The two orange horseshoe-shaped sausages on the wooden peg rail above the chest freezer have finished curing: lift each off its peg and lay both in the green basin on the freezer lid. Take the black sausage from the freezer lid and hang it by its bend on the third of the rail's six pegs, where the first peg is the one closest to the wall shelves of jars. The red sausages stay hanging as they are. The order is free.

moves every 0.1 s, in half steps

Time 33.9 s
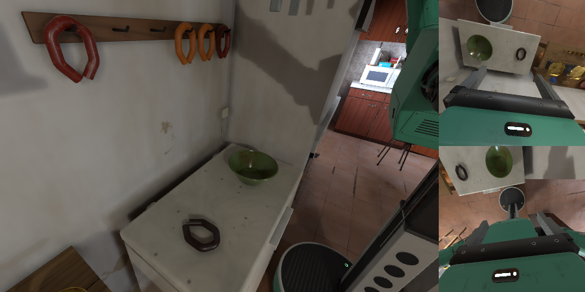C532 R617467451500600499556501583110e688436505 L535494381500600500444500417110e571458297

R504498502 L504498502
L507506500504498499500
L510516497512494499500
R506500498 L515532494522488497500
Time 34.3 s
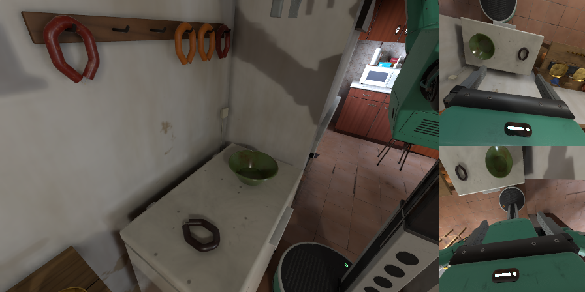C532 R617467452500600499556501583110e688436505 L536497381501600506447505416110e571461294

L519548492531482492500
L521558492538478488500
L519560496544476486500
L517560503547476484500
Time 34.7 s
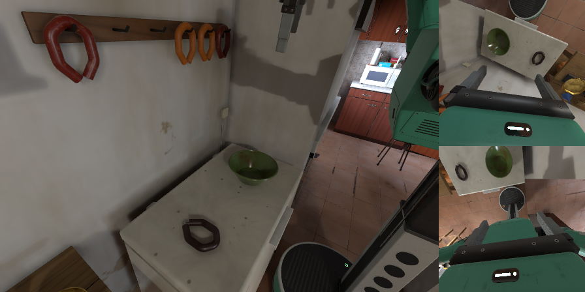C532 R617467451500600499556501583110e688436505 L539509379506594535463534414110e570479280

L514556510548476481500
L512550516545478478500
L509544520545478478500
L505540524545478478500
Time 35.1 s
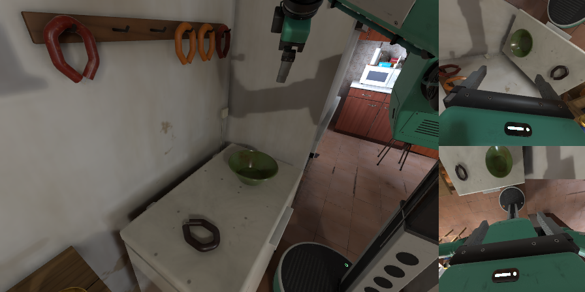C532 R617467452500600499556501583110e688437505 L540520383511575565484566426110e570509269

L502536528546480475500
L498530531545482473500
L494526536545482473500
L490522544544482472500e517574500
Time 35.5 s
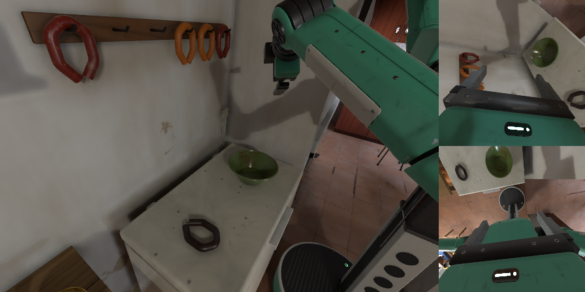C532 R617467451500600499556500583110e688437505 L539527389513548587508587451110e573535267

L487518551545482470500e514550502
L483512559544482469500
L477510565544482469500
L473504568540484469500e473512521
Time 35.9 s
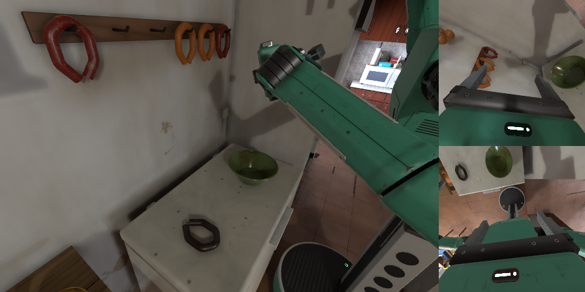C532 R617467451500600499556500583110e688436505 L534530402509515598534593483110e574543269

L471500570535484470500
L469496574532484472460
L467494592532484470460
L464488609532484465460
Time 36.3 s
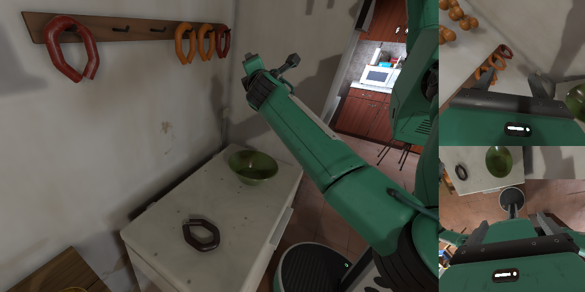C532 R617467451500600499556500583110e688437505 L526530419498491600555583509070e566554279

L461484618528482463460
L464484619522482462460
L468484611517482466477
L472482598512484469500
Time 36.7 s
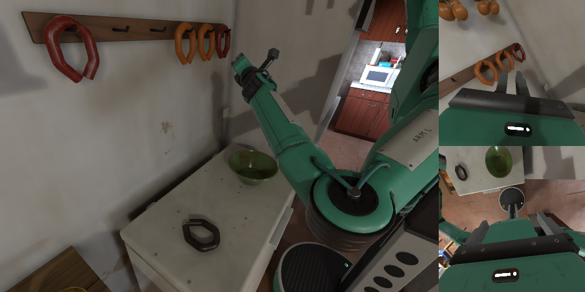C532 R617467452500600499556500583110e688436505 L518527443481478596572564529018e551558300

L473482600510482469500e430448591
L470482610507478465500e434454611
L471484618505476462500
L473482622505474462500
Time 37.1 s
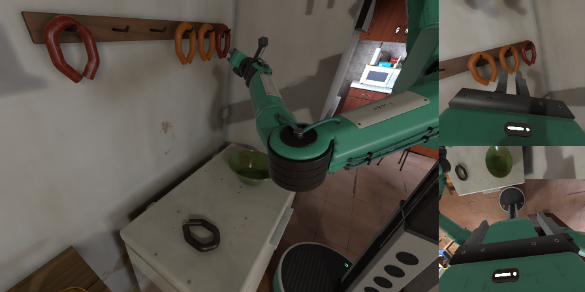C532 R617467451500600499556500583110e688436505 L512524466462479590580542543018e538549322

L478484621504472460500
L480482620504468460500
L483480618505464462500
L488482614506460464500
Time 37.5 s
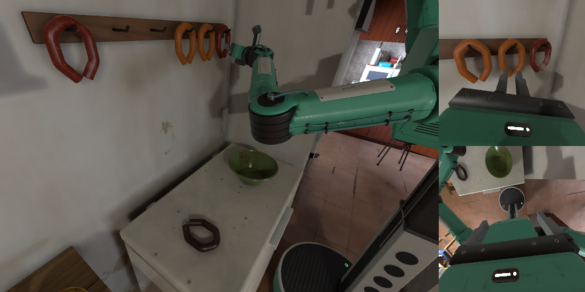C532 R617467452500600499556500583110e688436505 L508522492438490578576517563018e533545353

L491482605507458468500
L493484591509460474500
L497488568509468481500
L500490544506478488500
